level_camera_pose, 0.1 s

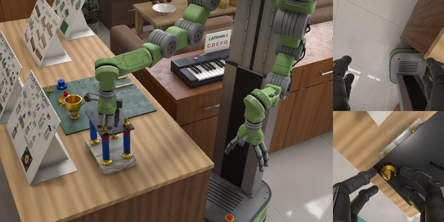R -177 978 1259, 0 100 0, 18 0 98, 40, tips 18 -28 147, 18 28 146, -18 28 147, -18 -28 146. L 347 1048 1196, 0 100 0, -78 0 63, 126, tips 18 74 147, 18 -74 147, -18 -74 147, -18 74 147. Base. Camera 1956, 2 58 82, 100 -4 0
R456744565500600500518500598040t500500500i500500500m500500500r500500500 L587762549500600500422500563126t500500500i500500500m500500500r500500500 B500500500

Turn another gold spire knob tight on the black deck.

R456745566500600500485500599041t500501500
